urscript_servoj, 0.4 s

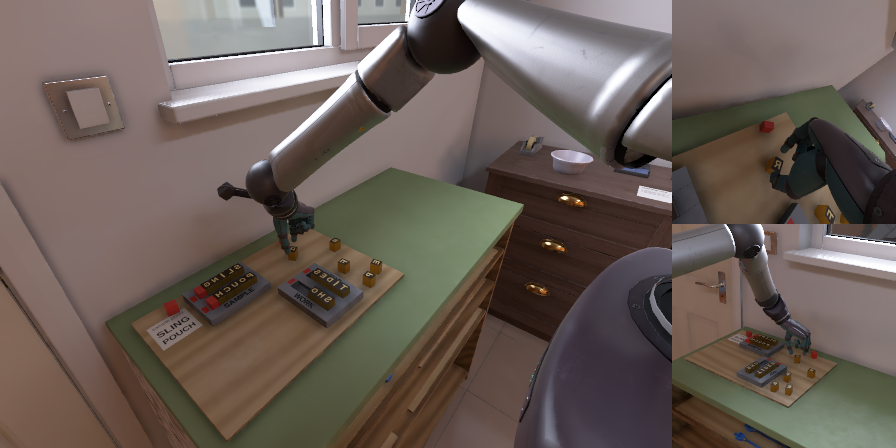R joints 18 78 38 69 81 -56 -65, 695 -55 911, 1 -1 -100, 58 -81 1, 18, tips 15 23 124, 15 71 126, 6 43 74, -10 40 66, -22 39 59. Torso joints 860. Base. Camera 140 307 1361, 63 -57 -52, -68 -73 -2
servoj([0.3186, 1.3678, 0.6626, 1.2087, 1.4061, -0.9804, -1.1387])
rq_move(206)
set_thumb([0.015, 0.023, 0.124])
set_index([0.015, 0.071, 0.126])
set_middle([0.006, 0.043, 0.074])
set_ring([-0.010, 0.040, 0.066])
set_little([-0.022, 0.039, 0.059])
set_torso([0.860])
set_base([0.000, 0.000, 0.0000])

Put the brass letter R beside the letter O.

servoj([0.3097, 1.3946, 0.6524, 1.1929, 1.3928, -0.9676, -1.1253])
rq_move(231)
set_thumb([0.015, 0.029, 0.124])
set_index([0.015, 0.063, 0.125])
set_ring([-0.010, 0.040, 0.067])
set_little([-0.021, 0.039, 0.059])
